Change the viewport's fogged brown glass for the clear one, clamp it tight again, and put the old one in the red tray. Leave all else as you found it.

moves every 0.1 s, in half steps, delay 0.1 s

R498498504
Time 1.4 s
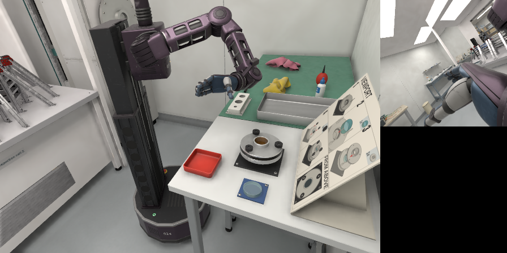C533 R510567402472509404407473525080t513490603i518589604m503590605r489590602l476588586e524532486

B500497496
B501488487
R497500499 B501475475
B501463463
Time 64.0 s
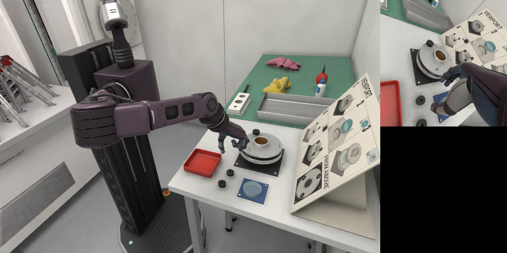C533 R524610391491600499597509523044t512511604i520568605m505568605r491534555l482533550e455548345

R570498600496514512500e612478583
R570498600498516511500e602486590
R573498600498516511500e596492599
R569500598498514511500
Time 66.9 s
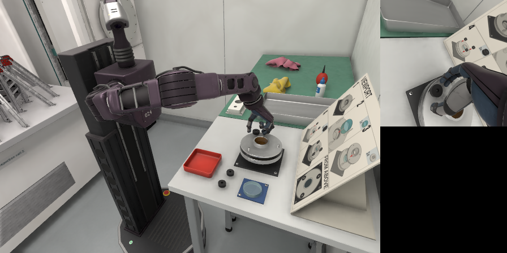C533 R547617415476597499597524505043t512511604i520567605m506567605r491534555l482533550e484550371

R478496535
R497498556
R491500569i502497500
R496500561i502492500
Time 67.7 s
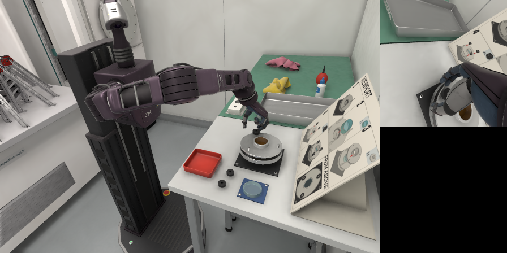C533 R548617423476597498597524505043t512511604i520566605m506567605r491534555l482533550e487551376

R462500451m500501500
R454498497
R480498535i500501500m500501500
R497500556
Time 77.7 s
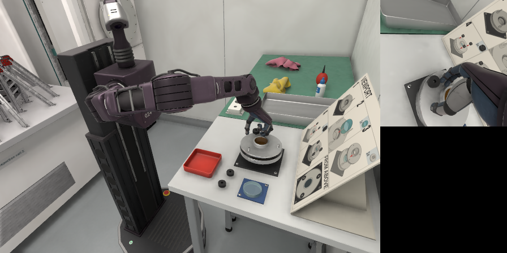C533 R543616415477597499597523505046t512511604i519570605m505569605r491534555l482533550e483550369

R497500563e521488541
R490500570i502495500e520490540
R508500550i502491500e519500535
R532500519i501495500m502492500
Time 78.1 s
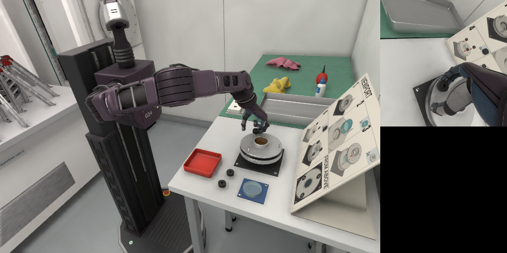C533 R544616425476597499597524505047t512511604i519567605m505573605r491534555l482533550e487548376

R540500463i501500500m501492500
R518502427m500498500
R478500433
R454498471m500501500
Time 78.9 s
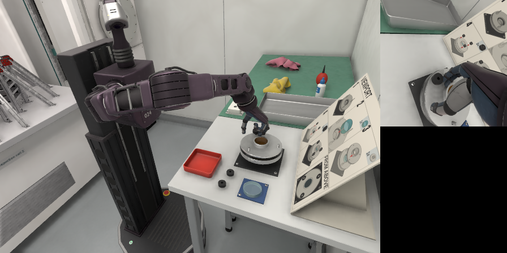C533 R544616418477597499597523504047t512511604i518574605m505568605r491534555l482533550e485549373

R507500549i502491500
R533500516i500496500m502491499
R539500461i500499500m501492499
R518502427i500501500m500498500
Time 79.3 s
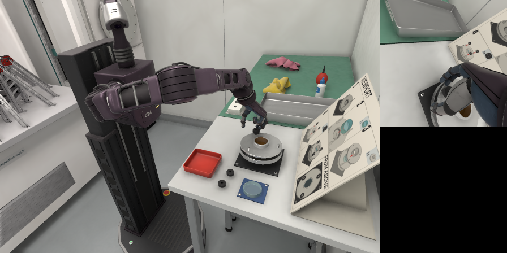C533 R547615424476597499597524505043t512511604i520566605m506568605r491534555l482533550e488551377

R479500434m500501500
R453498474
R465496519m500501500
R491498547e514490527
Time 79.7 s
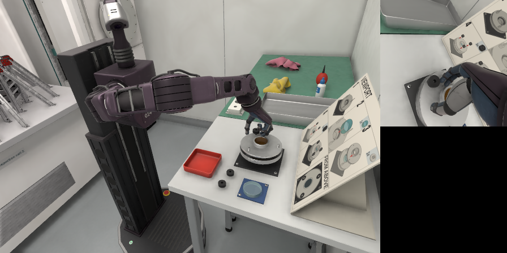C533 R543616415477597499597523504046t512511604i519570605m506568605r491534555l482533550e483550369

R497500563i501497500e521488541
R490500570i503494500
R505500547i501491500
R532502519i500497500m500491500
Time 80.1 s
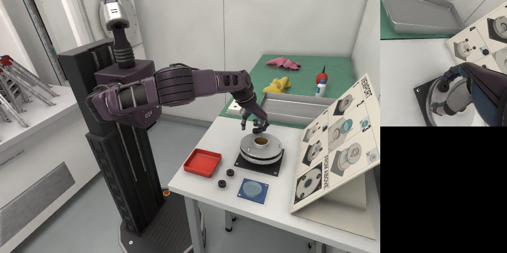C533 R543615424477597499597523505047t512511604i520568605m506574605r491534555l482533550e487548376

R540502499i500501500
Rm500499500
hold
Rm500501500
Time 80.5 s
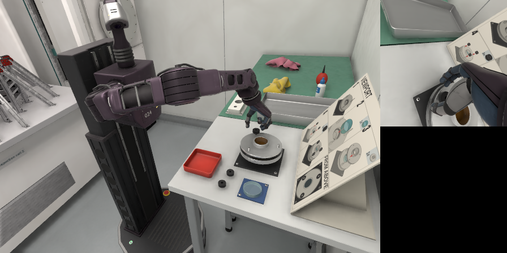C533 R549616425476597499597524505044t512511604i520568605m505567605r491534555l482533550e489551379

hold
hold
R499500498501496494500t500505500i500495500m500496500
R498500494501490487500t501505500i499497500m500498500
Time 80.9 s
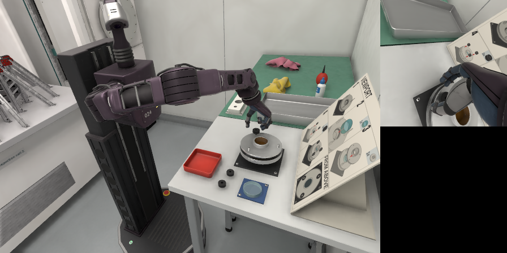C533 R549616425476597499597524505044t512511604i520568605m505567605r491534555l482533550e488550378

R497502488502484482500t500504500i500496500m500496500
R495504486503480479500t500506499i500498500m500497499l501500499
R495504486504480478500t500499500i500501500m500499500l501500500
R495504486504482478500t501507499i500497500m500497499l500500499
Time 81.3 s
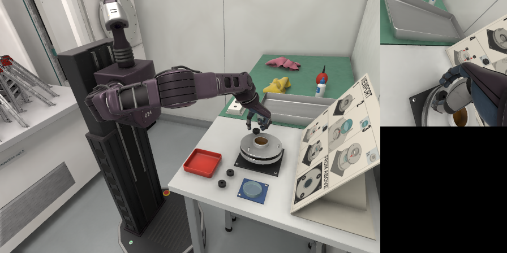C533 R549616422488599499598512516033t513517604i520563605m505563605r491534555l482533550e485551372

R495504489504484481500t500498500i500499500m500500501l500500501
R496504493503488486500i500499500
hold
R498500501501498497500
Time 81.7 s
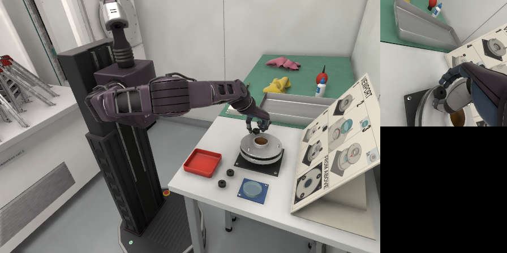C533 R548617420500600500597500525033t513517604i520562605m505563605r491534555l482533550e482552367

hold
Rt500505500i500495500m500494499
Rt500510500i500490500
Ri500493501m500494500
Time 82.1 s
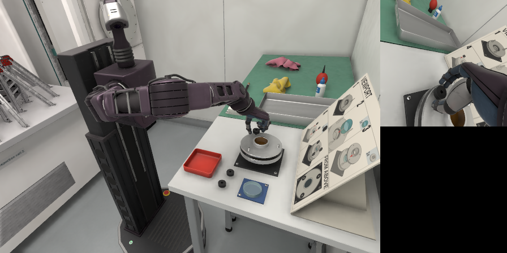C533 R548617420500600500597499525030t513518604i520560605m505560605r491534555l482533551e482552367

Rt500503500i500495500m500496500
Rt500497500i500499500m500496500
Rt501503499i499496499m500499499l500500499
Rt501512497i499494498m500497498r500500498l500500498
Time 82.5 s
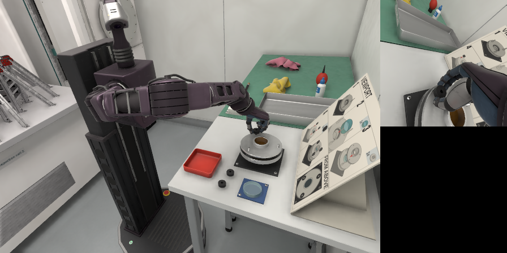C533 R548617420500600500597500525022t512520604i520555606m505555605r491534555l482533551e482552367

Rt502518495i499491497m500494497l501500498
Ri499490497r500500497l501500498
Rm500494498l501501498
Rt502516496i498489497r500500498
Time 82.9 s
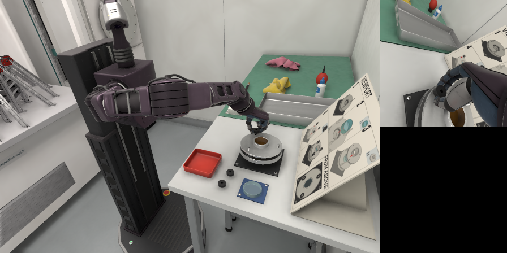C533 R548617420500600500597500525018t512523604i520554605m505554604r491534553l482533548e482552367

Rr500500498l501500498
Rt502516495i498490497r500500498l500500498
hold
Rr500500498l500500498
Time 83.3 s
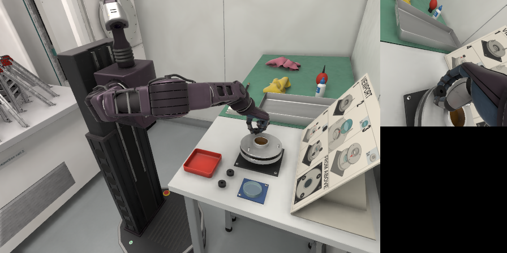C533 R548617420500600500597500525018t512524604i520554606m505554604r492534551l482533546e482552367

hold
R499498503498494501500
R499496503498484501500r500501498l500501499
R499496503498478501500
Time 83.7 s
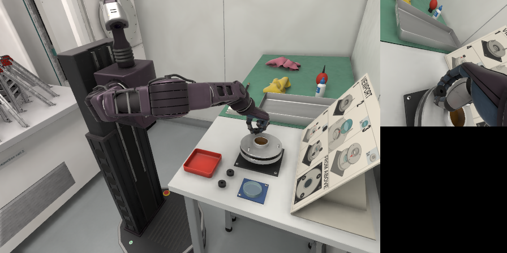C533 R548617420500600500596500528018t512524604i520554606m505554604r492534549l482533544e482552367

R499496503500478500500
R499496503500480500500
R499494503500482500500
R499494503500486500500
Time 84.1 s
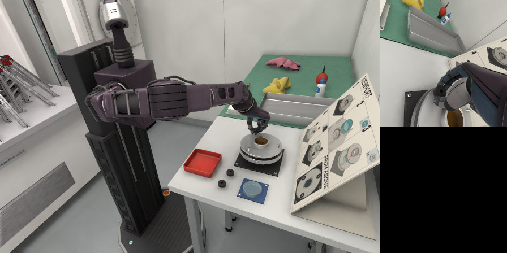C533 R548617420500600500591500541018t512524604i520554606m505554604r492535548l482534544e481553365

hold
R497484507
R495462513
R485454539
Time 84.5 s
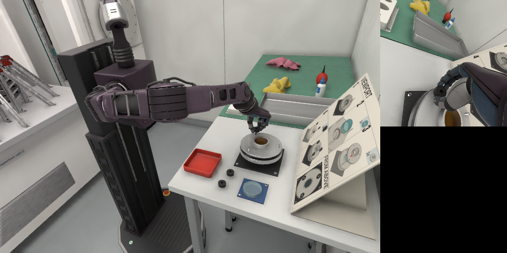C533 R548615420500600500589500545018t512524604i520554606m505554604r492535548l482534544e481552365

R475472573e510460537
R464500597e523472552
R463522602
R469550586
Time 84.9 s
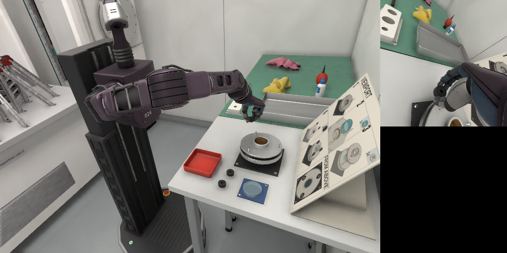C533 R543611434500600500589500545018t512524604i520554606m505554604r492535548l482534544e484547373

R479578555
R489594527
R494592509
R498572504
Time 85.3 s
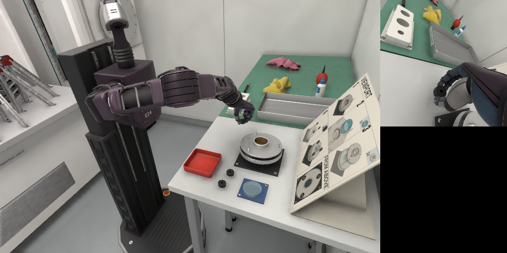C533 R540625443500600500589501545018t512524604i520554606m505554604r492535548l482534544e490556378

R498554501
R498532501
R498516501
R498504501
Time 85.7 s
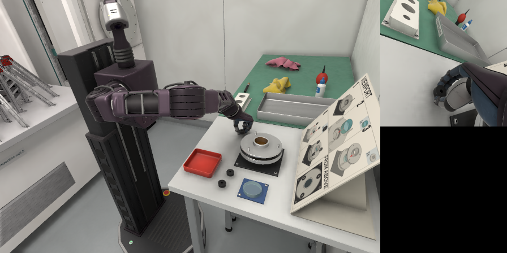C533 R540635443500600500589501545018t512524604i520554606m505554604r492535548l482534544e491563378

hold
hold
Rt501508498i499495498m500497499
Rt499500500i500499500m500499500
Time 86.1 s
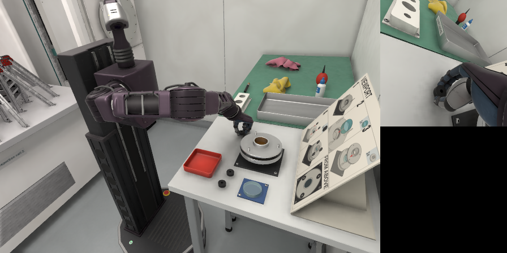C533 R540635443500600500589500545018t512524604i520554606m505554604r492535548l482534544e491563378

Rt500498500i500502500m500502500
Rt500496500i500504500m500504500
Rt500492500i500511500m500510500r500500502l500500501
Rt500492500m500510501r500498503l500500503
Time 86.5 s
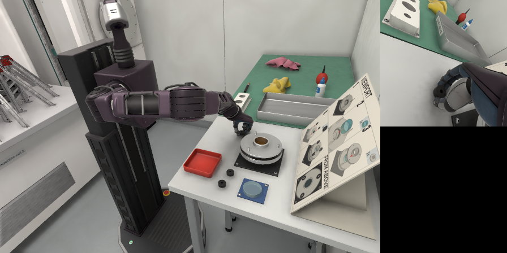C533 R540635443500600500589500545024t512520604i520557606m506557604r492535548l482534544e491563378

Rt500495500i500506500m500506501r500499505l500499503
Rr500500503l501498503
Rr500500502l501499503
Rr500500502l501499502
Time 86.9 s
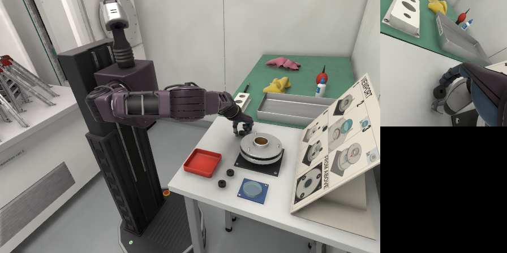C533 R540635443500600500589500545038t512514604i520565606m506564605r492534552l482533548e491563378

R499484503
R499458503r500500502l500500501
R500430500
R501414497500502500500
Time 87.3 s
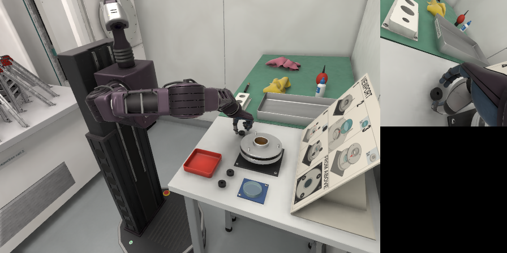C533 R540628443500600500589500545038t512514604i520565606m506564605r492533554l482532549e490558378

R503412483500508500500t501488500i500511500m500512500r500500501l500500501e477434491
R509420463500518500500t501486500i500514500m500514500e472440483
R514440439500528500500
R518466423500536500500t500494500
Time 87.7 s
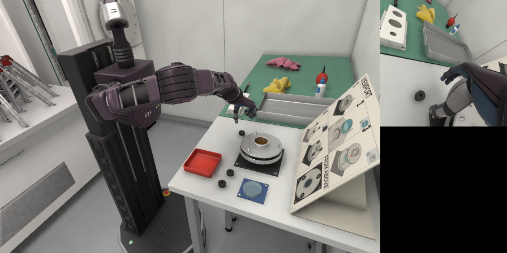C533 R541613437500600500593500536062t513502604i520578606m506577605r492533555l482532550e485547375

R520486416500538500500
R521498413498540501500
R521500413498540501500
R521498413499540498500
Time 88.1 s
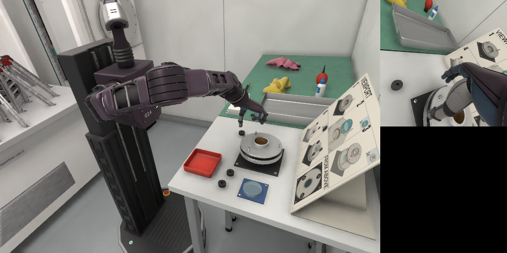C533 R545612420499600500599501511066t513500604i520579606m506578605r492533555l482532550e481546369

R520504419499538498500
R517514433499532498500
R512528453498522501500
R504540478
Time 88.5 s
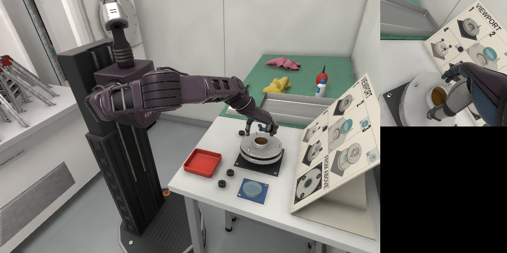C533 R549614406500600500599500489066t513500604i520579606m506578605r492533555l482532550e479548365

R501536494500504500500
R499522503
hold
hold
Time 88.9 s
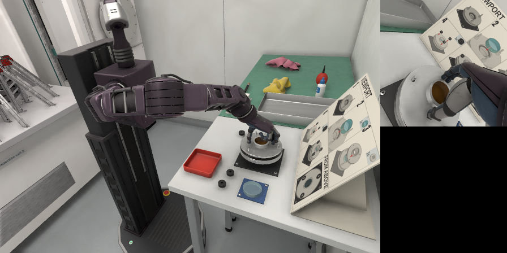C533 R549619405500600500599500488066t513500604i520579606m506578605r492533555l482532550e480551364

Rt500512500i500489500m500488500
hold
Rt500512500i500490500m500488500
Rt500499500i500499500m500499500
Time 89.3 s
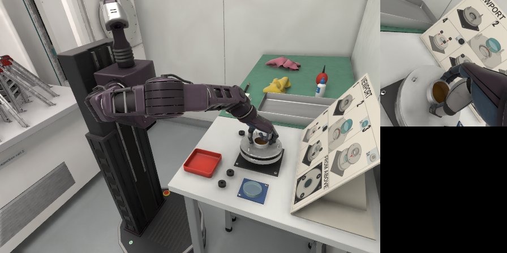C533 R549619405500600500599500488049t513508605i520570606m506570606r492533555l482533550e480551364

Rt500510500i499498500m500495499r500501499l500501499
Rt501522497i499492499m499490497r500500498l501500498
Rt502531493i499487498m499485496r500500497
Rl501500498
Rt502531492i499485498m500482495r500500498l500500498
Rr500500498l500500498
Rr500500498l500500498
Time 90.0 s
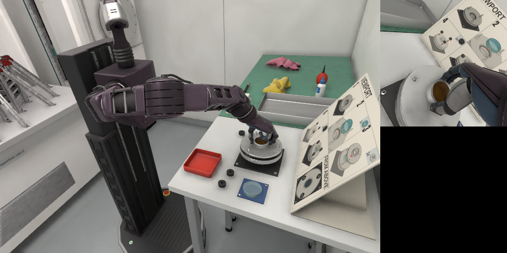C533 R549619406500600500599500488046t513511605i520569605m505569605r492533551l482533546e480551364

Rr500500498
hold
Rr500500498l500501498
hold
R498496501
R498484501r499501499l500501499
R499470503e493476504
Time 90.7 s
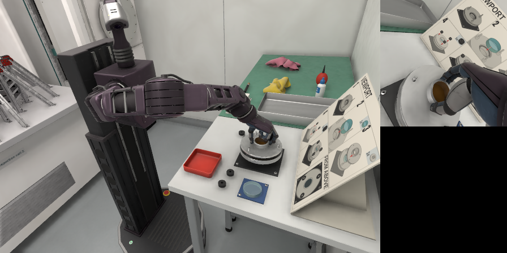C533 R549619405500600500599500488046t513511605i521569605m506569605r492533549l482534544e480551364

R495456506
R484452516
R459466540r500501499l500501499
R433484565
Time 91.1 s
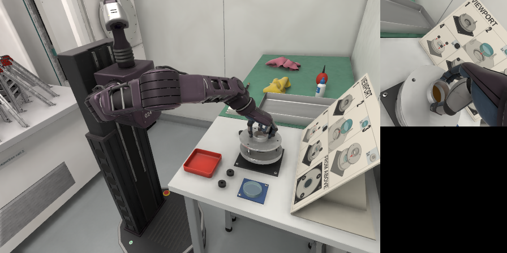C533 R546611408500600500599500487045t513511605i521569605m505569605r491534548l482535543e478545365

R415498582
R409502586
R406504590
R409510586e524482549
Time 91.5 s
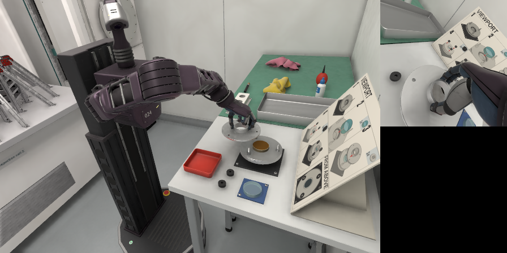C533 R530611423500600500599500488045t513511605i521569605m505569605r491535547l482535543e479541370

R422540574e536504553
R444570553
R470592530
R489590512
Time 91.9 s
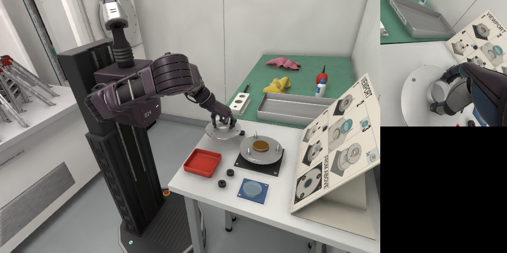C533 R518623434500600500599500488045t513511605i521569605m505569605r491535547l482535543e487545379

R497574502
R498552501
R498526501
hold
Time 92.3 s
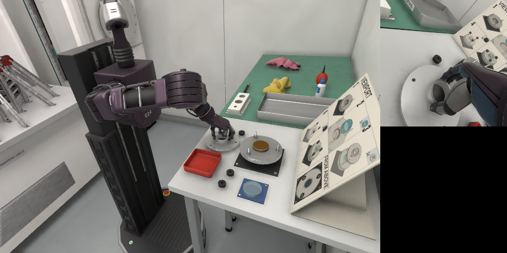C533 R518634435500600500599500488045t513511605i521569605m505569605r491535547l482535543e490555380

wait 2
Rt501516497i499492499m500491498r500501500
Rt500501500i500500501m500499500r500500499
Rt500498500i500502500m500502500r500499500
Rt500496500i500504500m500504500r500499500
R499500503t500489499i500510499m500510499r500500501l500499501
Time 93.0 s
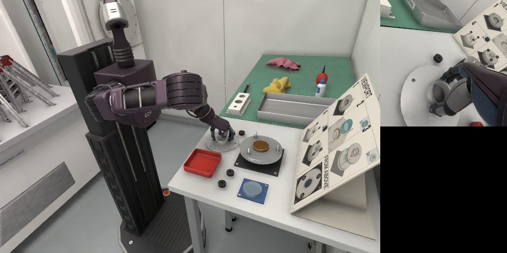C533 R518634435500600500599500488051t513507605i521571606m506571605r492534547l482535542e490555380

Rt500489500i500511500m500511500r500501504l500498504
Rt500493500i499505500m500505500r500499504l500499503
R498500501t500499500r500499503l501499505
R498486501t500502500r500499505
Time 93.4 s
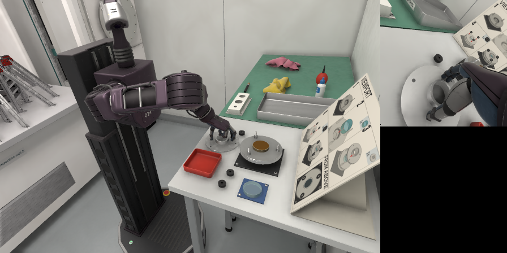C533 R518634435500600500599500488069t513498605i520579606m506579605r492534551l482534546e490555380

R498460501t500502500l501499503
R501434502l500499502
R503416501l500500501
R514416488t500499500i500501500m500501500r500500501l500500501
